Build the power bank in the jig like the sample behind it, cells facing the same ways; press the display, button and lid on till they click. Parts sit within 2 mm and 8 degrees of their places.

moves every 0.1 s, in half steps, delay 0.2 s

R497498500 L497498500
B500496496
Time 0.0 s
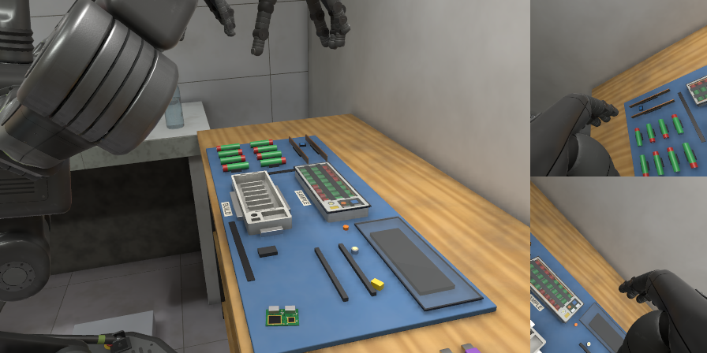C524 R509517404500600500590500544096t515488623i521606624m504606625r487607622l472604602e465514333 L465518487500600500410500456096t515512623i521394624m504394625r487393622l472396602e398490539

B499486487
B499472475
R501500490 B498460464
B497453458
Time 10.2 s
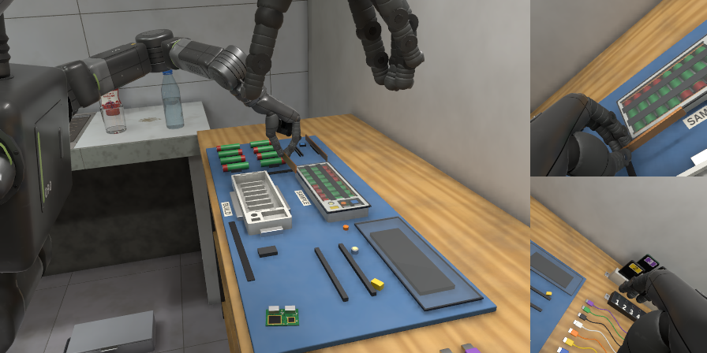C524 R510517335500600500598500521096t515488623i521606624m504606625r487607622l472604602e450514277 L505583465501600500402501479000t516461624i524447625m506448625r490457556l478458551e427530522

L470498399e564486445
L479506427e547488457
L485512458
L493508485
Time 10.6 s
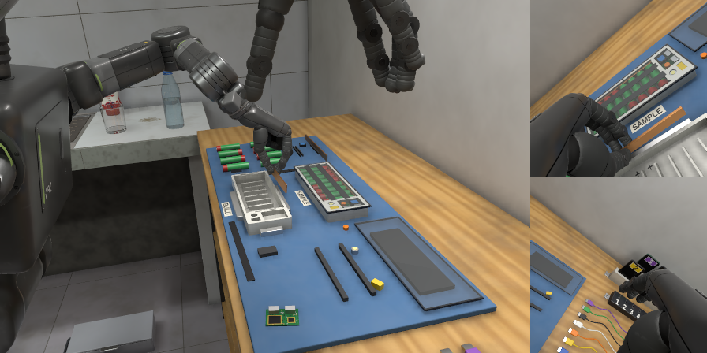C524 R510517335500600500598500521096t515488623i521606624m504606625r487607622l472604602e450514277 L499583444501600500402501479000t516461624i524447625m506448625r490457556l478458551e440528513

hold
hold
L499498501
hold
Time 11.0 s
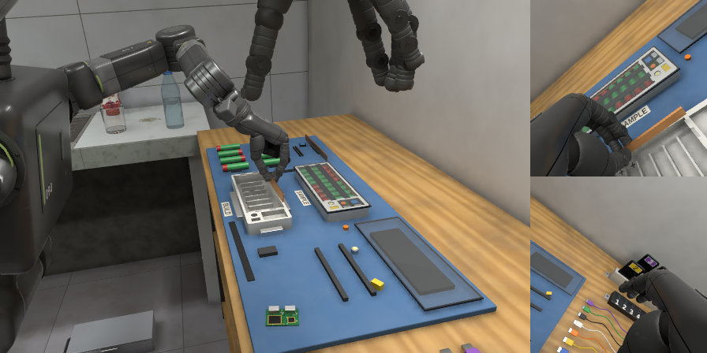C524 R510517335500600500598500521096t515488623i521606624m504606625r487607622l472604602e451514277 L498585440500600500402500479000t516461624i524447625m506448625r490457556l478458551e444528509

L499500501499502496500
L496506504497504489500
L493510504495506485500
L494510503
L496510501
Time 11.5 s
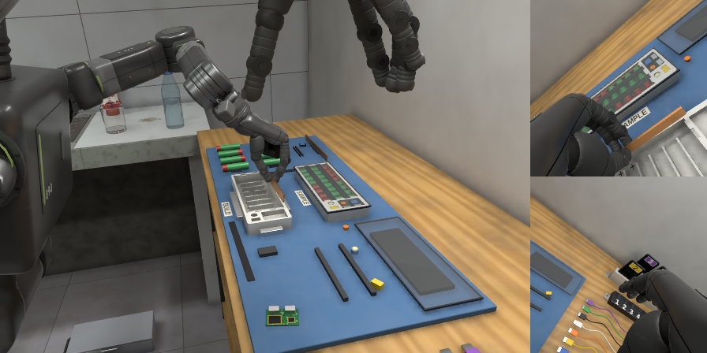C524 R510517335500600500598500521096t515488623i521606624m504606625r487607622l472604602e451514277 L498586440504600499402503480000t516461624i524447625m506448625r490457556l478458551e443529510

L500508500499502499500
L504504501500506500500
L504500507500506500500
L500498511500504500500
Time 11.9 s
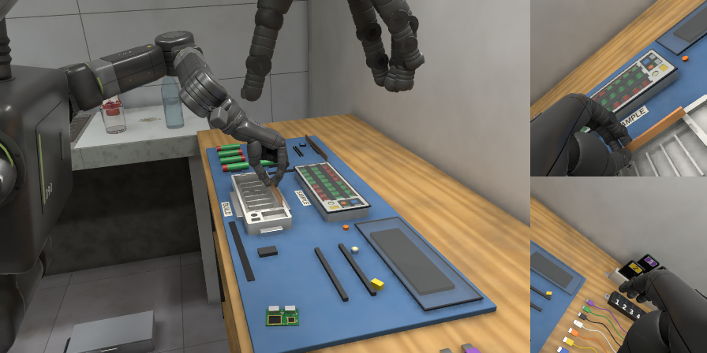C524 R510517335500600500598500521096t515488623i521606624m504606625r487607622l472604602e451514277 L498588441508600497402508483000t516461624i524447625m506448625r490457556l478458551e442531512

L497498511
L497498509503498500500
L500500503506494500500
L500504500510494501500
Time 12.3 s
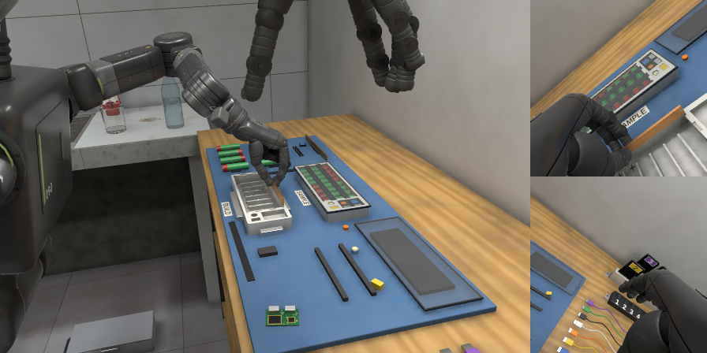C524 R510517335500600500598500521096t515488623i521606624m504606625r487607622l472604602e451514277 L499588442508600497401507486000t516461624i524447625m506448625r490457556l478458551e440532513

L499506499510496501500
L497504497507498501500
L497502497
hold
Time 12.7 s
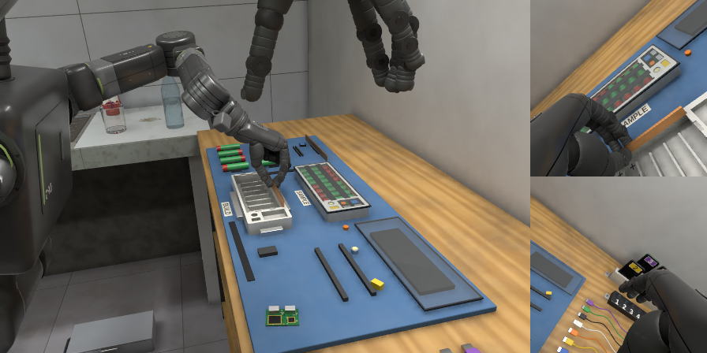C524 R510517335500600500598500521096t515488623i521606624m504606625r487607622l472604602e451514277 L499589442507600503402508483000t516461624i524447625m506448625r490457556l478458551e443531511

L497500500500502500500
hold
hold
Lt500489496i498505498m499507496
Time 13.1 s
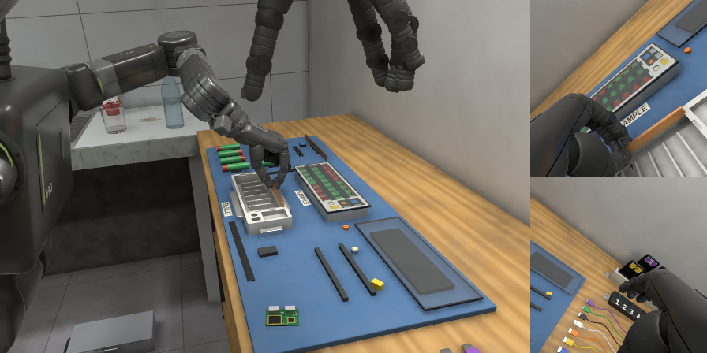C524 R510517335500600500598500521096t515488623i521606624m504606625r487607622l472604602e451514277 L499590442507600504402508483000t516461624i524447625m506448625r490457556l478458551e444531510

L497498500t500496499i499502500m500502499
Lt500501500i500499500m500499500
Lt500501500i501499500m500499500
Lt500501500i501498500m500498500
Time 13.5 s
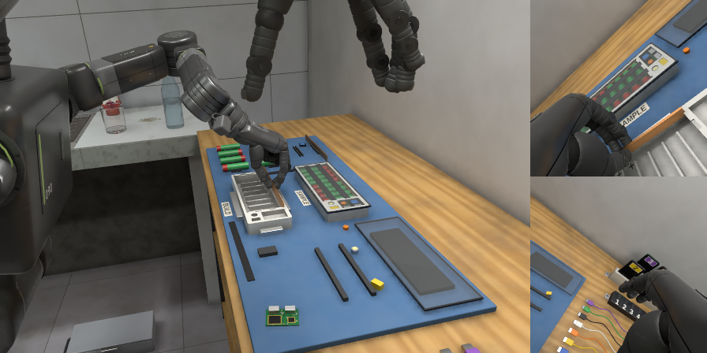C524 R510517335500600500598500521096t515488623i521606624m504606625r487607622l472604602e451514277 L498590442507600504402507483000t515462624i523447625m506448625r490457556l478458551e444531510

L500496503t500502500i500497500m500497500
L502490513t500506500i500494500m500492500r500501501l500501501
L509484528499498501500t500510500i500490500m500487500r500501502
L522484558t500507500r500502506l501502505e465492530
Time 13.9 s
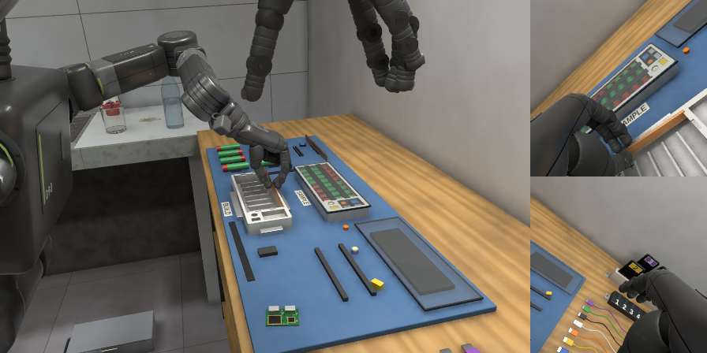C524 R510517335500600500598500521096t515488623i521606624m504606625r487607622l472604602e451514277 L499589442507600504402507483004t515464624i524444625m506445625r490457556l478458551e444531510

L534488586499498501500t500504500i500494500m500494500r500501504l501501503e453496538
L541494601497498503500l501501506
L546496611r500502503
L547500612499498501500t497491499r500502503l500501504
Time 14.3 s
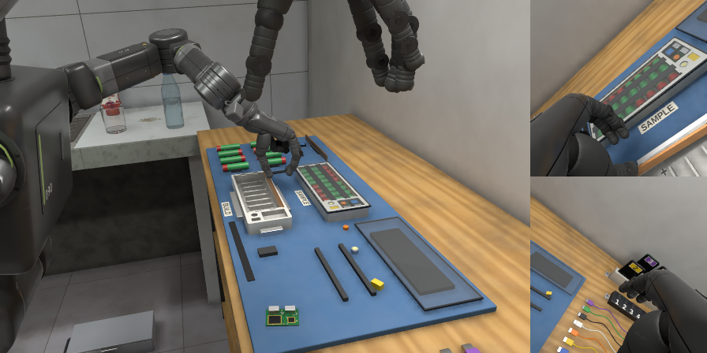C524 R510517335500600500598500521096t515488623i521606624m504606625r487607622l472604602e451514277 L504587454505600503402506482031t517480625i524435625m506433625r490459561l478460555e438530515

L546498608499498501500t499498500r500501503
L543496605497498503500r500500502e472506517
L544498607e480502512
L544498607499498501500r500499501e487502507
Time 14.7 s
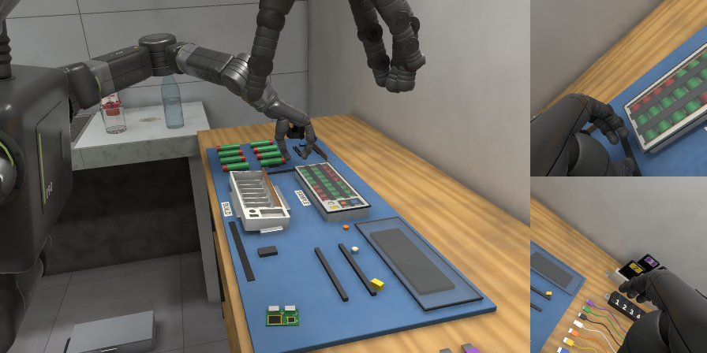C524 R510517336500600500598500521096t515488623i521606624m504606625r487607622l472604602e451514277 L514587476503600502402503481023t515472624i524434625m506433625r490461564l478461559e428532522

L543498608499498501500r500499501
L541498604499498501500
L540500597499498501500
L530504570
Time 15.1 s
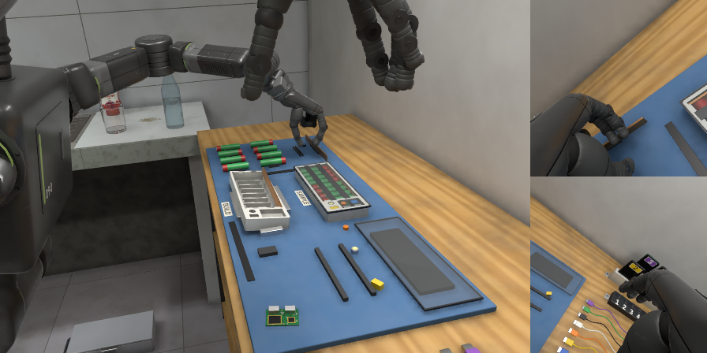C524 R510517335500600500598500521096t515488623i521606624m504606625r487607622l472604602e450514277 L523587498501600500402501480023t515472625i524434625m506433625r490460566l478461559e425533524

L516510541
L506508517
hold
hold
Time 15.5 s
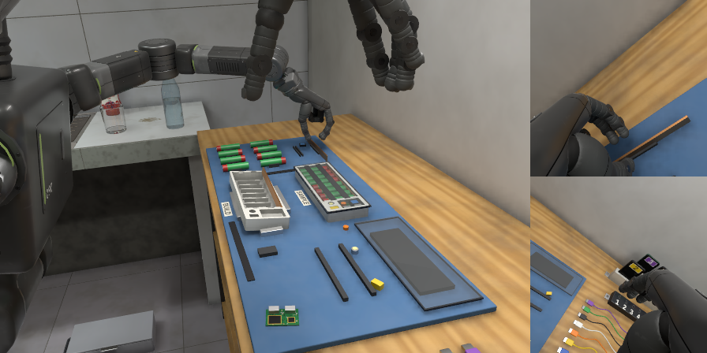C524 R510517336500600500598500521096t515488623i521606624m504606625r487607622l472604602e451514277 L528589511500600500402500479023t515472625i524434625m506433625r490460566l478461559e427535523

hold
hold
L499510499t500494500i500503501m500505500
L497520497499500501500
L497526497t500494500i500504500m500505500
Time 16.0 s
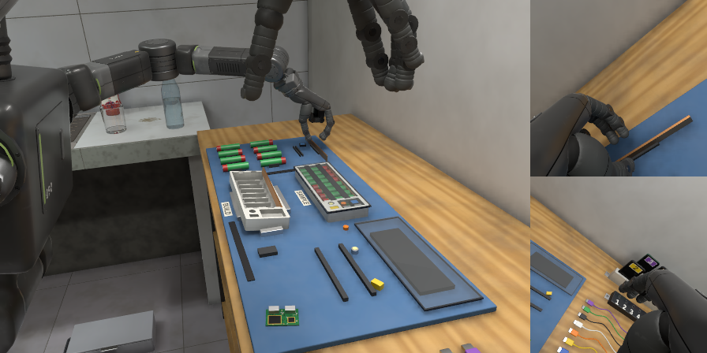C524 R510517336500600500598500521096t515488623i521606624m504606625r487607622l472604602e450514277 L528589511500600500402500479023t515472625i524434625m506433625r490460566l478461559e427536523

L499522499t500495500i500506500m500505500
Lt500495500i500506500m500505500
Lt500495500i500506500m500505500
Lt500495500i499507500m500505500
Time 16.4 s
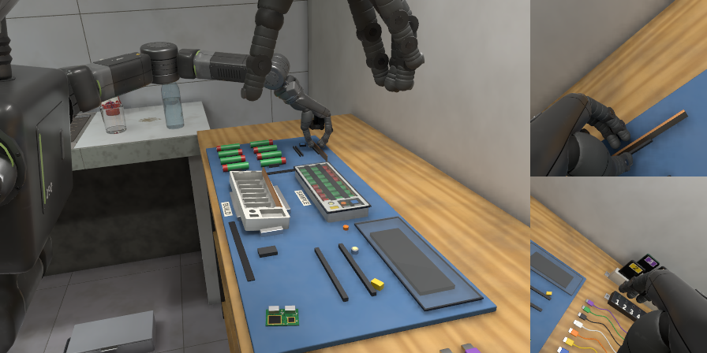C524 R510517336500600500598500521096t515488623i521606624m504606625r487607622l472604602e450514277 L528594510500600499402499479010t515465625i524440626m506440625r490460566l478461559e428538523

Lt500495500i500506500m500505500
Lt500497500i500506500m500505500
Lt501492497i499504498m500502498
Lt502485494i498506497m500504497r500500497l501499498
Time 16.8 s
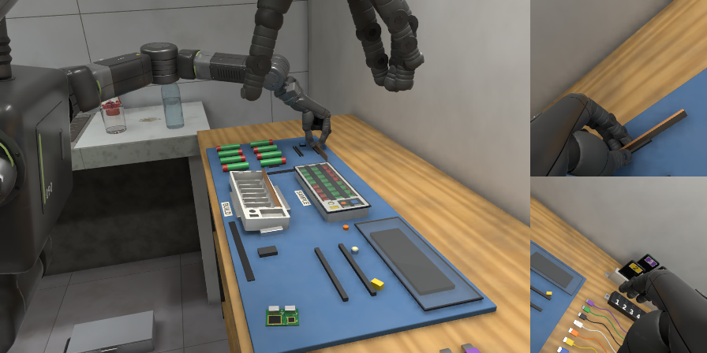C524 R510517335500600500598500521096t515488623i521606624m504606625r487607622l472604602e450514277 L528594510500600499402500479000t515461625i524446626m506446626r490460566l478461559e428538523

L497500500t502480491i497508496m499507495
Lt502482493r500500497l501499497
Li498510496m499508496r500500497
Li498510496l500500498
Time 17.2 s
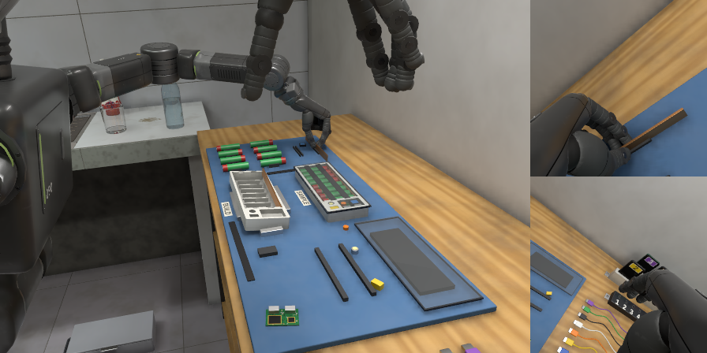C524 R510517336500600500598500521096t515488623i521606624m504606625r487607622l472604602e450514277 L528594510500600499402500479000t515459624i524446626m506446625r490460563l479460557e428538523

L499490499r500500497l500500498e506490497
L497476497
L490458485r500499497l500499498
L475446465
L461450443r500499498l500499498
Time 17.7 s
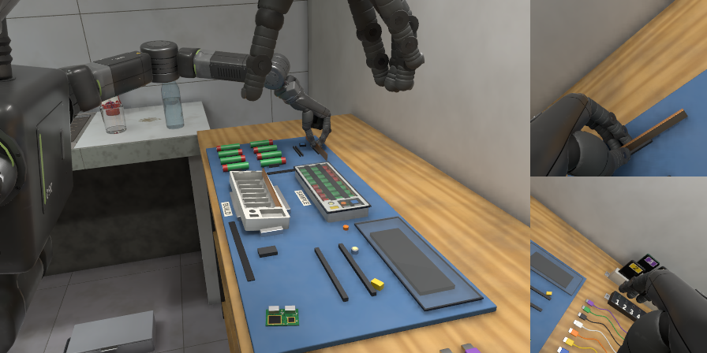C524 R510517336500600500598500521096t515488623i521606624m504606625r487607622l472604602e450514277 L528593510500600500402500479000t515459624i524446626m506446625r490460560l479460554e428536523

L451464424
L443484412501500501500r499499498l500499498
L443494409e493486502
L440498406e499486499
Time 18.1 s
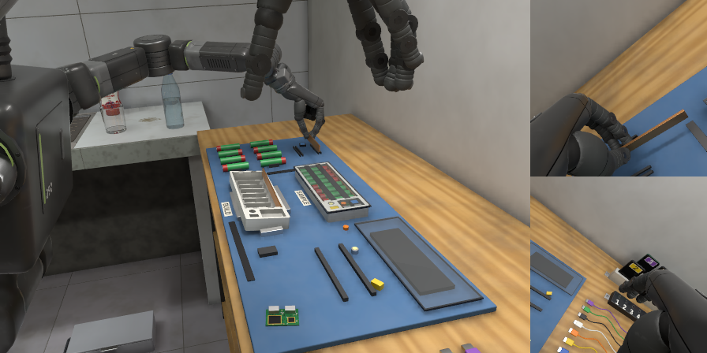C524 R510517336500600500598500521096t515488623i521606624m504606625r487607622l472604602e450514277 L522584499500600500402500479000t515459624i524446626m506446625r490459557l478459552e424533525

L442498408e503486497
L439498408500500500500
L442498408
L442498408
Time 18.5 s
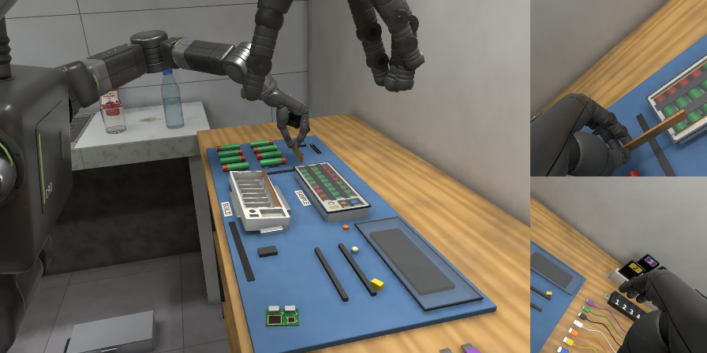C524 R510517335500600500598500521096t515488623i521606624m504606625r487607622l472604602e451514277 L510583481500600500402500479000t515459624i524446626m506446625r490458556l478458551e423530525

L442498408
L440498409e539484474
L439498408e549480461
L440498409e553478457
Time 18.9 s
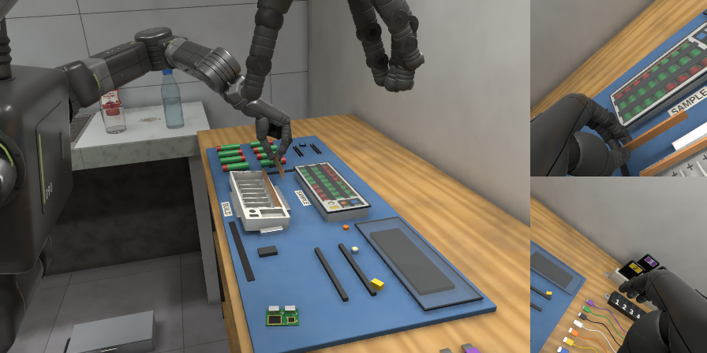C524 R510517335500600500598500521096t515488623i521606624m504606625r487607622l472604602e451514277 L498583462500600501402501479000t515459624i524446626m506446625r490458556l478458551e428529522

L445496413
L455504431
L471510455
L484512479
